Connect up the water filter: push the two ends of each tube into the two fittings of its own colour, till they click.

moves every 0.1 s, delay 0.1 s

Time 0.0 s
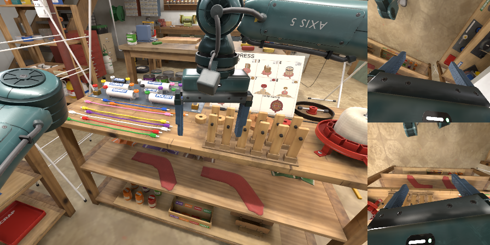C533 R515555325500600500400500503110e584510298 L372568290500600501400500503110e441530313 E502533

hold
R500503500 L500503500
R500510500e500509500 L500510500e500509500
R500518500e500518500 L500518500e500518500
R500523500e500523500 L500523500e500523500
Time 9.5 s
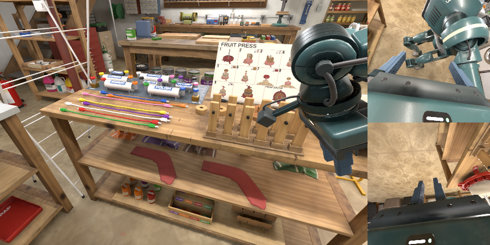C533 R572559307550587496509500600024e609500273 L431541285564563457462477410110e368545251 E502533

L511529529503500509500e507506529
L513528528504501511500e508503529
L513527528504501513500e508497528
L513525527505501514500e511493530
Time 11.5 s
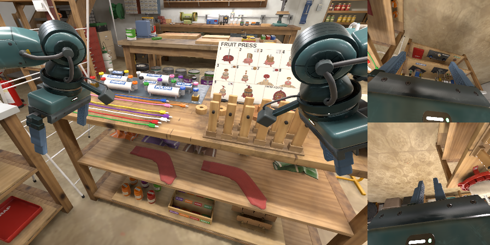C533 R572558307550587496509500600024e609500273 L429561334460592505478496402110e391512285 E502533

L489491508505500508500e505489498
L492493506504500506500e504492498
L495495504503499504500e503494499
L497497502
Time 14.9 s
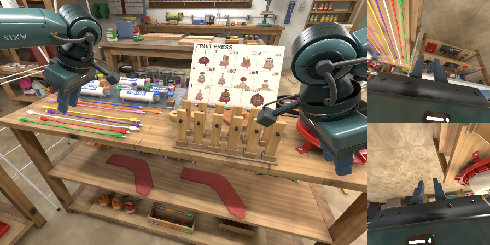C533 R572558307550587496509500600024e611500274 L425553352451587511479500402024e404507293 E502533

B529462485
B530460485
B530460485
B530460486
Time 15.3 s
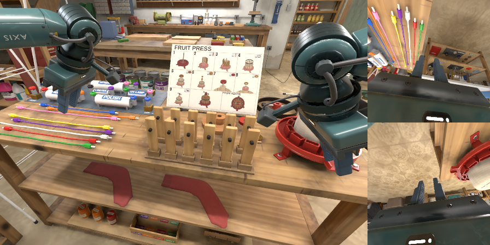C533 R572559307550587496509500600024e611500274 L425553352451587511479500402024e404507293 E502533

L500500500 B530459485
B530460485
B529461485
B528462486
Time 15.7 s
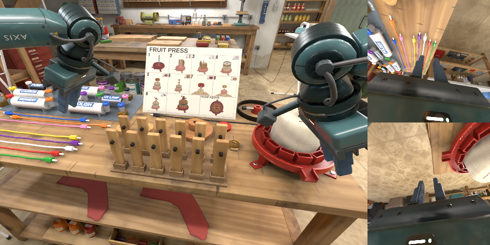C533 R572559307550587496509500600024e611500274 L425553352451587511479500402024e404507293 E502533

B527463487
B526466488
B524469489
B522471489
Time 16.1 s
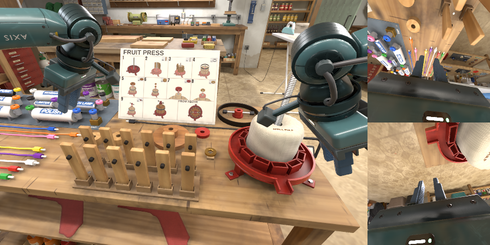C533 R572559307550587496509500600024e611500274 L425553352451587511479500402024e403507292 E502533

B520473490
B518476491
B515480493
B512484494
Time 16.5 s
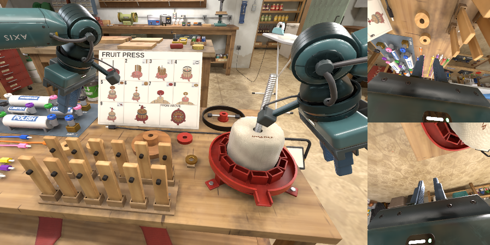C533 R572559306550587496509500600024e610500273 L425553352451586511479500402024e402507291 E502533

B509488495
B506491497
B504495498
hold
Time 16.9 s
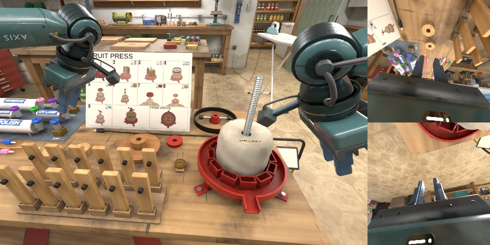C533 R572559307550587496509500600024e609500273 L425553352451587511479500402024e402507291 E502533

R500500500
hold
hold
hold
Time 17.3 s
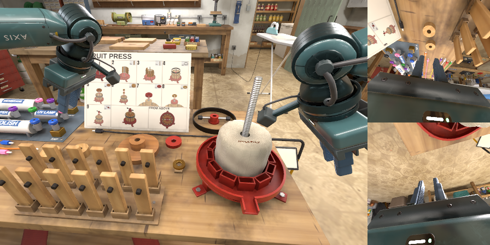C533 R572559307550587496509500600024e609500273 L425553352451587511479500402024e401507291 E502533

R503500502 L500501502
R508499506 L499504504
R520498514500500501500 L498509509500500499500
R530498522 L497513515
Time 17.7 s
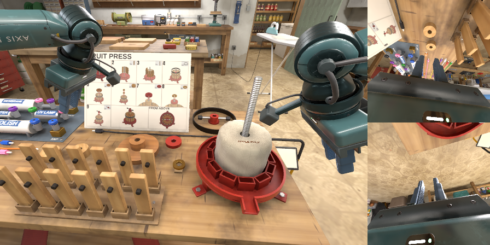C533 R576558309549587496509500600024e612502272 L425555354452587511479501402024e402508292 E502533

R535499528500500502500 L497516519499500499500
R533501534500499502500 L496518521499500498500
R525505541501499503500e500507507 L495519521
R514510546501499503500e491504517 L496519521500500498500
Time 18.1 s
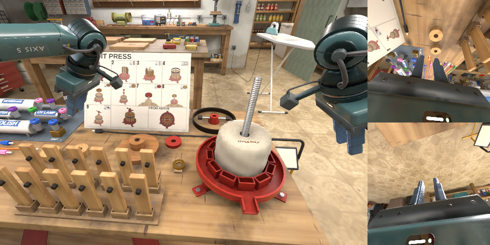C533 R589559323546589496508500600024e615506271 L423562363454588509480500402024e405512296 E502533

R506513550501499503500e484505525 L496519521
R501516551501499503500e479506529 L496518521500499498500
R493518549 L496518521
R485520547501499501500 L496518521500500498500
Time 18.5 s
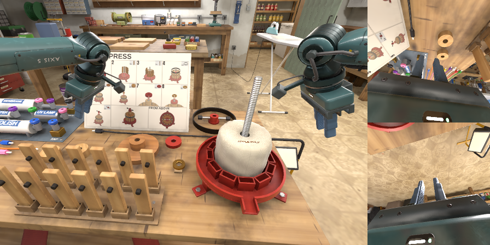C533 R590565343543590496508501600024e607509283 L422570372456589508481500402024e409517301 E502533

R478522545 L496519521
R474523543 L496518521500500498500
R472524542 L497518519
R472524541 L498519518
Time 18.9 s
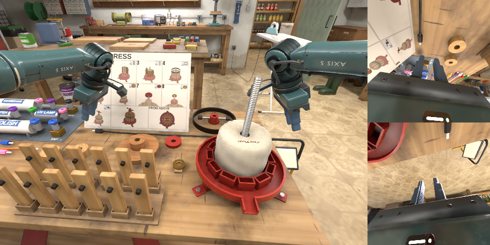C533 R581574361542591496508501600024e592515297 L421577380458591508481500402024e416523306 E502533

R471526539 L500520516
R473526533 L500519514
R476523523 L500515511
R482517514 L500511508
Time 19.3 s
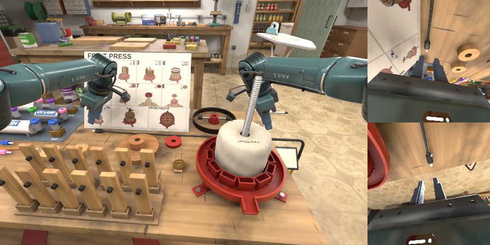C533 R571584374542591496508501600024e574526307 L421585386458591508481500402024e422530310 E502533

R489510507 L501505504
L500502502
R498501501 L500500501
hold
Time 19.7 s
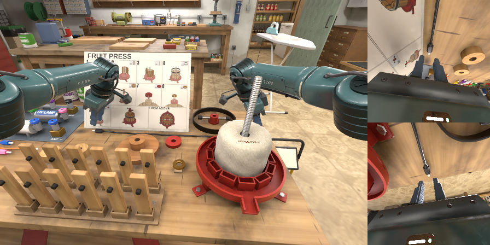C533 R568587376542591497507500600024e570529308 L421587388458591508481500402024e424531311 E502533

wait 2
R499506500 L501506500500501500500
R498513500 L502512500
R497520500 L502519501500501500500
R497522501 L502521501500501500500
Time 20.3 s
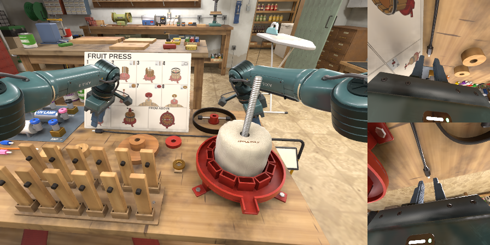C533 R568590376542591497507500600024e570531308 L421590388458591509480500402024e424533311 E502533

R498521500 L502520500500501500500
R499516500 L501515500
R500509500 L500509500
hold
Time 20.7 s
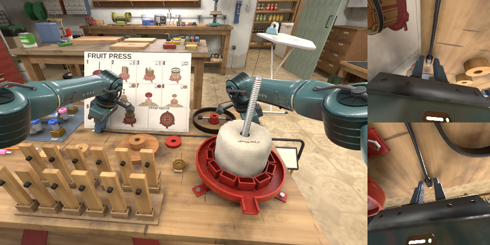C533 R567598377542591497507500600024e569535309 L422597388458590509479500402024e424536311 E502533

hold
hold
hold
L500503499
L500502498
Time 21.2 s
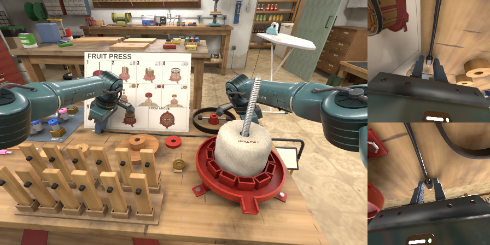C533 R567598377542591497507500600024e569535309 L422597388458590510479501402024e424536311 E502533

L500501498
L500500498
R500500500 L500500498
L500503499
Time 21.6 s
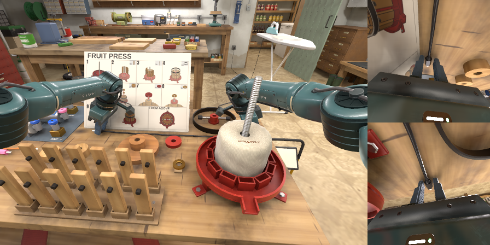C533 R567598377542591497507500600024e569535309 L422597387459591509478500402024e423536311 E502533

L500504500
hold
L500500500
hold
hold
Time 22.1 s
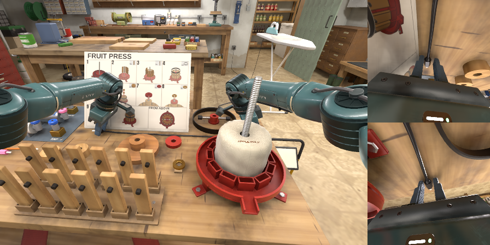C533 R567598377542591497507500600024e569535309 L422598387459591509478500402024e423536311 E502533

R500500500500499500476 L500500500500500500476
hold
R500500500500500500500
hold
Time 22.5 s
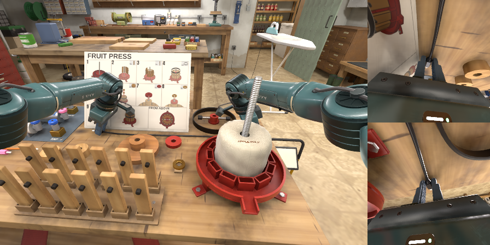C533 R567598377542591497506500600016e569535309 L422598387459591509478500402016e423536311 E502533

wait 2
R500498500 L499499500
R500496500500500501500 L500496500500500499500
R500489500500500502500 L500489500500499498500
R499480500500500503500 L501480500500498497500
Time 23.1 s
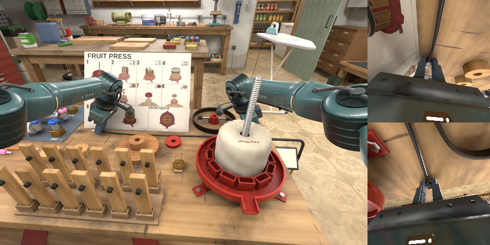C533 R567597377541591497507500600016e570534309 L422597387459591509479500402016e423535311 E502533

R499470499500500504500 L502471498499497495500
R499464498500499506500 L502464496499496494500
R499459495501499507500 L502459493499495493500
R499457493501499508500 L503457490499494492500
